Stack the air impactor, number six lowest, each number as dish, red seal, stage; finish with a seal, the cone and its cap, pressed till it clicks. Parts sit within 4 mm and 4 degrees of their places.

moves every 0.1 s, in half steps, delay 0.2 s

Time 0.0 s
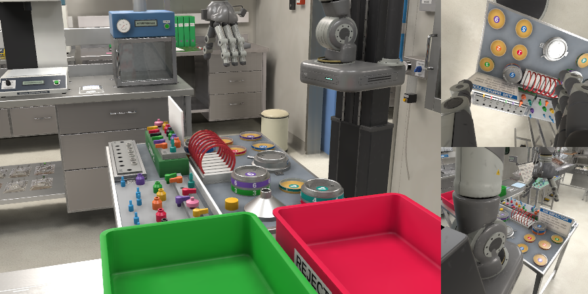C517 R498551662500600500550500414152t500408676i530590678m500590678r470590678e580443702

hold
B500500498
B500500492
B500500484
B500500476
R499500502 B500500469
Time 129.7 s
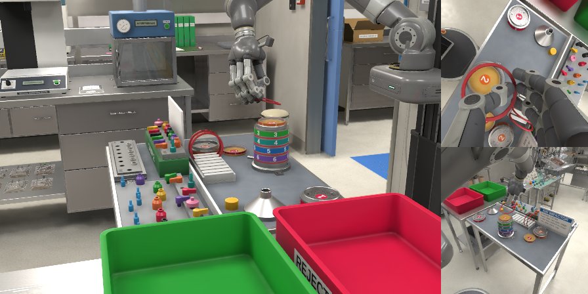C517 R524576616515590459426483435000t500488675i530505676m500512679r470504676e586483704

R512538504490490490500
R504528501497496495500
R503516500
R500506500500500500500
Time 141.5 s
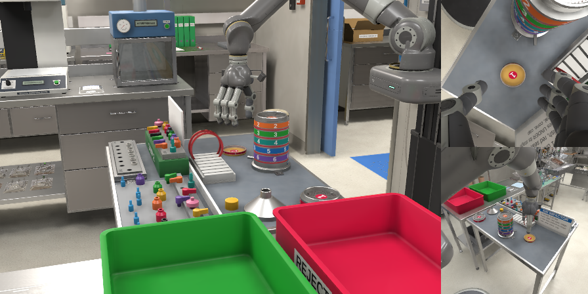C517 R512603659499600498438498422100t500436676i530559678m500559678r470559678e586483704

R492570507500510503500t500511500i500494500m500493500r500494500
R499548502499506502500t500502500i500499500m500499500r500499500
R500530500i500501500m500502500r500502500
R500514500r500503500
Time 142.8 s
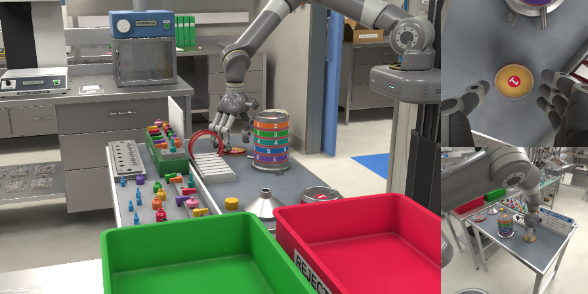C517 R509624661498600498429498430094t500440676i530558678m500558678r470558678e578497705

R501514498t500512500i500488500m500488500r500488500
R500508500m500488500
Rt500510500i500490500m500489500r500490500
Rt500501500i500502500m500499500r500502500
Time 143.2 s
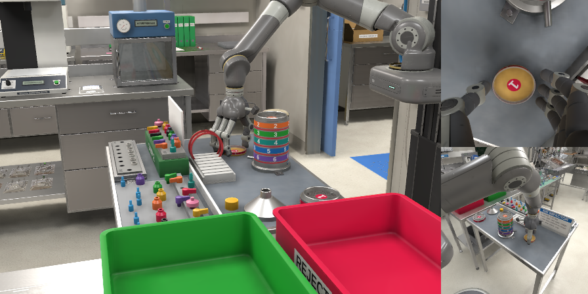C517 R509628661498600498429498430086t500444676i530553678m500554678r470553678e576499704

Rt500504500i500502500m500498500r500502500
Rt500508499i500500499m500495500r500500499
hold
Rt500510499i500495500m500491500r500495500
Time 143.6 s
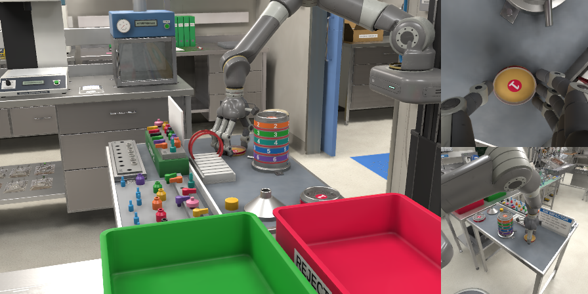C517 R509628661498600498429498430080t500448676i530548678m500551678r470548678e576499704

Rt500510499i500496500m500489499r500496500
R500490500i500496500r500496500
R501476498t500510499i500497500m500487499r500497500
R504452498r500497500e516474505
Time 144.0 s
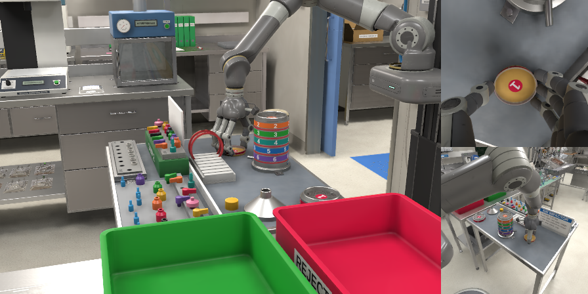C517 R509628661498600498429497430078t500451676i530543678m500552678r470544678e576499704

R505430497
R509412492500510500500
R516402482498518499500
R524398476500524497500e541436487
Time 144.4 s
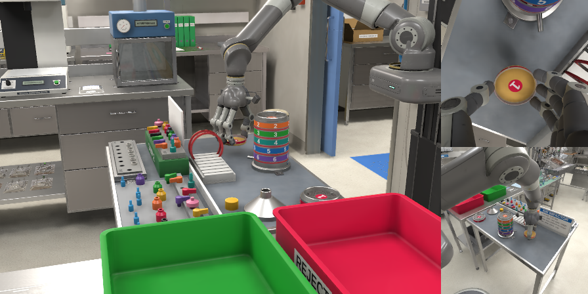C517 R510616661498600498428497430078t500451676i530542678m500552678r470543678e580493705

R530400468501530498500e542436482
R535408459501532498500
R542416447498530499500
R548428436498530499500
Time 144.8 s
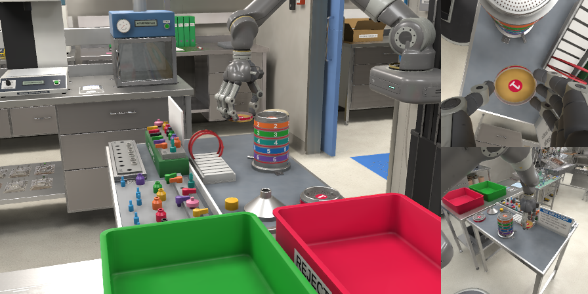C517 R516594655497600499416497446078t500451676i530542678m500552678r470543678e589478702

R553442430500530497500
R556462419500528497500e524462460
R555480414500522500500e515474461
R549500424500512500500
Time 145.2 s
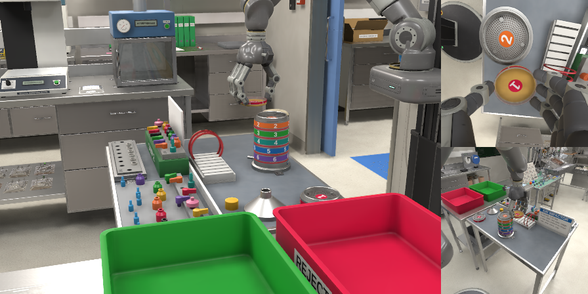C517 R527580641498600499406498467078t500451676i530542678m500552678r470543678e598465694

R540514440
R524522463
R509522482498500499500
R505512494
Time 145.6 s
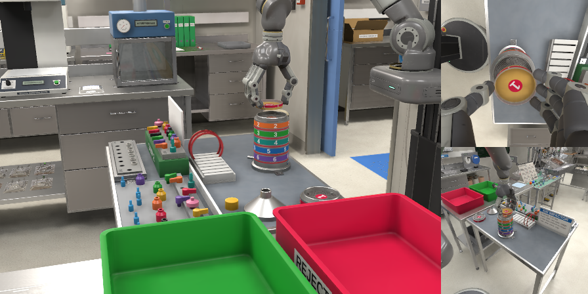C517 R537580625497600500403497474078t500451676i530542678m500552678r470543678e600461686

hold
hold
hold
R500508500
